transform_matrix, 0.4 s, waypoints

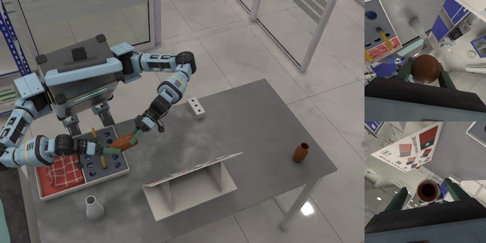R 557 -55 1103, 36 86 -37, -71 0 -70, 95. L 552 24 1105, 29 -90 -33, 70 -3 71, 58. Base. Camera 1380 -298 2361, -50 36 -79, 54 84 4
right matrix: 0.604 -0.709 0.363 0.557 -0.517 -0.002 0.856 -0.055 -0.607 -0.705 -0.368 1.103; gripper: 0.095
left matrix: 0.653 0.700 0.290 0.552 0.435 -0.034 -0.900 0.024 -0.620 0.713 -0.327 1.105; gripper: 0.058
base: 0.000 0.000 0.000

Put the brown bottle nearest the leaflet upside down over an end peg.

right matrix: 0.530 -0.755 0.386 0.565 -0.692 -0.122 0.712 -0.101 -0.491 -0.644 -0.587 1.092; gripper: 0.080
left matrix: 0.755 0.641 0.140 0.541 0.413 -0.299 -0.860 0.017 -0.510 0.707 -0.490 1.102; gripper: 0.049
